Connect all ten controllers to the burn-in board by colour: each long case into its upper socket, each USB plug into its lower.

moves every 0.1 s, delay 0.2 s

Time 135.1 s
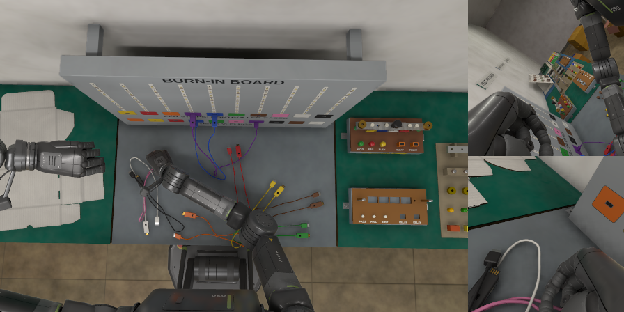C582 R432823277478597487448500585000t518540606i519550607m507545563r490543556l478542551e524768224 L425708269541589520410536522000t517458607i520448608m506456570r490459562l479460556e356683198

Lt501498498i501501499m500500497r500499497l500499498
Lm500499499r499499500l500499500
Lm500500501l500500501
Lr500501502
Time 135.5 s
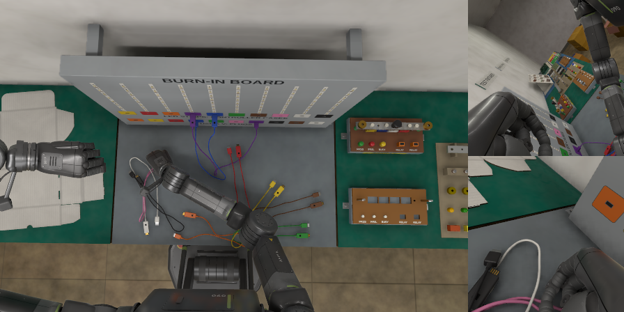C582 R432823277478597487448500585000t518540606i519550607m507545563r490543556l478542551e524768224 L425708268541589520410536522000t517459607i520447608m507456565r490458557l478459552e356683198

R505496498t502515490i503487490m500500501r500499500 L500504497501500500500t500500499i500500499m500500502r500500502
R511488496t501505497i501499497m500498503r500499502l500500502e515498508 L498513492503500501500t500507500i499493500m500500504r500500502l501501502
R518477495t499490500i498514500m499500506r500499505l501497505e528493515 L495523485505499502500t500515500i499485500m500500506r500500502l501502503
R524468494t500486501i498516501m499500506r500498506l501497506e536489519 L494529480508499503500t500516501i498484500m500500506r500503504l501502503
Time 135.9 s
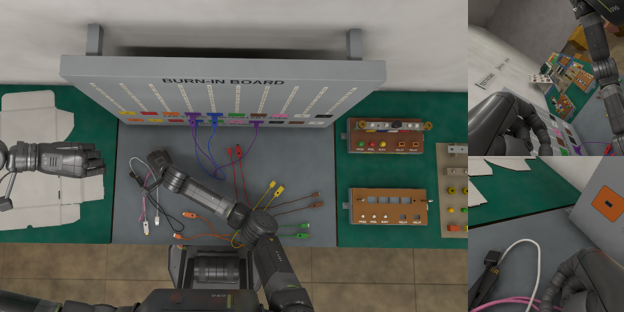C582 R433823276478597486448500585000t518540606i520550607m507545563r490543556l478542551e525768224 L425709268541589520410536523000t517459606i520447608m506456567r490458560l478460554e356683198

R531465492502498500500t499487501i497516502m500500506r500499504l501498506e541491514 L492536475510498505500i498489500m500500504r500502504l501501503
R539465490505496499500t500492501m500499505e546494508 L490543472513498507500t500505500l500500502
R547469490509493498500m500500504r500500502e552496502 L489546470515497508500i499499500r500500502
R552475489513491498500e556495497 L489547470517497508500t500500499r500499501l500499501
